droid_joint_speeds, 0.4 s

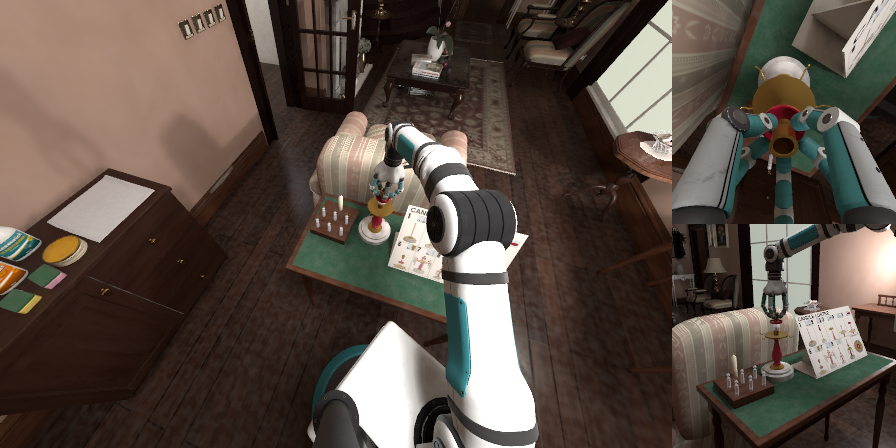R joints -46 54 58 0 68 -132, 550 504 1052, 0 0 -100, -100 3 0, 34, tips 0 -25 147, 24 -8 146, 15 20 146, -15 20 146, -24 -8 146. Torso joints 771. Base. Camera -6 239 1705, 40 38 -83, 69 -73 0

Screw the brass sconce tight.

[0.00, 0.00, 0.00, 0.00, 0.00, -0.01, 0.85, 0.000, 0.015, 0.000, -0.013, 0.003, 0.000, -0.008, -0.010, 0.000, 0.007, -0.007, 0.000, 0.010, 0.002, 0.000, 0.000, 0.000, 0.000, 0.000]
